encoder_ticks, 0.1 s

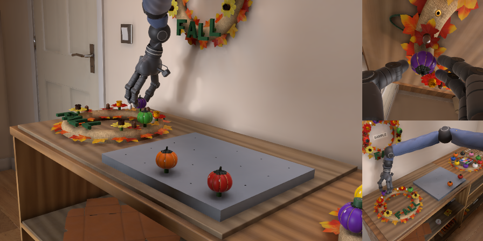R joints 92 11 -110 55 -56 24 -34, 1022 31 97, 7 35 -94, -99 11 -3, 52, tips 0 -38 177, 15 37 178, -15 36 178. Torso joints 749. Camera -162 -802 372, 85 47 -24, 49 -87 3
3094,2177,791,2670,1413,2316,1666,52,0,-38,177,15,37,178,-15,36,178,749

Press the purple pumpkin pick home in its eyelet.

3099,2179,793,2674,1409,2317,1667,53,0,-39,177,15,37,178,-15,36,178,749
